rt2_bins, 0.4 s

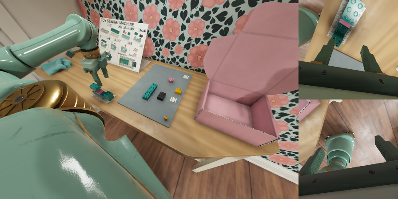R 457 -227 229, 0 0 -100, 0 -100 0, 110. L 252 519 110, 0 0 -100, 79 62 0, 58. Base. Head 49 49. Camera 160 59 421, 43 50 -75, 75 -66 0

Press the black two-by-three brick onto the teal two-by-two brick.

0 128 128 128 128 128 128 0 164 87 126 129 128 185 121 128 128 128 128 128
